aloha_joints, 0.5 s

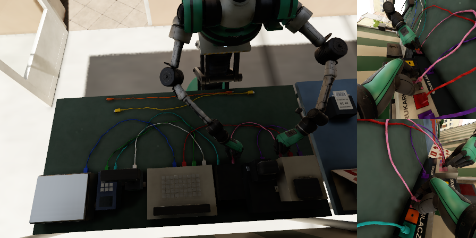R joints 52 23 -53 73 64 -43 -73, 641 -36 46, 63 -2 -78, 1 100 -1, 1, tips 16 37 124, 15 60 126, 7 45 63, -10 43 56, -22 42 51. L joints 77 46 -78 76 106 -42 -87, 646 167 130, 59 -1 -81, 2 100 0, 2, tips 15 -35 124, 16 -58 126, 6 -45 63, -10 -43 56, -22 -41 51. Torso joints 289. Base. Camera 832 -306 1099, -37 1 -93, 7 100 -2
[1.340, 0.800, -1.370, 1.333, 1.844, -0.731, -1.520, 0.02, 0.015, -0.035, 0.124, 0.016, -0.058, 0.126, 0.006, -0.045, 0.063, -0.010, -0.043, 0.056, -0.022, -0.041, 0.051, 0.912, 0.401, -0.930, 1.269, 1.112, -0.746, -1.280, 0.01, 0.016, 0.037, 0.124, 0.015, 0.060, 0.126, 0.007, 0.045, 0.063, -0.010, 0.043, 0.056, -0.022, 0.042, 0.051, 0.289, 0.000, 0.000, 0.000]

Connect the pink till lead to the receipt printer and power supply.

[1.337, 0.774, -1.354, 1.281, 1.867, -0.753, -1.553, 0.00, 0.016, -0.047, 0.120, 0.018, -0.046, 0.121, 0.006, -0.045, 0.063, -0.010, -0.043, 0.056, -0.022, -0.042, 0.052, 0.920, 0.391, -0.926, 1.239, 1.128, -0.744, -1.306, 0.00, 0.016, 0.053, 0.118, 0.019, 0.043, 0.120, 0.006, 0.045, 0.063, -0.010, 0.043, 0.056, -0.022, 0.042, 0.051, 0.289, 0.000, 0.000, 0.000]
